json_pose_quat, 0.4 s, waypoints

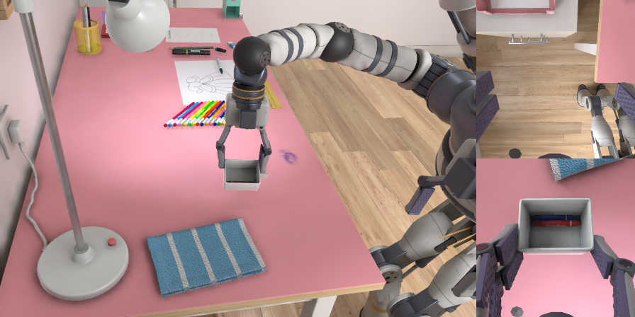R 567 -68 852, 3 15 -99, 99 -16 0, 74. L 404 323 1008, 17 0 -98, 0 -100 0, 120. Camera 753 612 1413, -20 -76 -62, -98 19 8
{"right": {"position": [0.567, -0.068, 0.852], "rotation": [0.048, -0.758, -0.648, -0.058], "gripper": 0.074}, "left": {"position": [0.404, 0.323, 1.008], "rotation": [0.001, -0.996, 0.002, -0.087], "gripper": 0.120}}

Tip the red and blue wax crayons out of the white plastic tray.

{"right": {"position": [0.555, -0.047, 0.854], "rotation": [0.006, -0.654, -0.756, -0.006], "gripper": 0.066}, "left": {"position": [0.403, 0.323, 1.007]}}
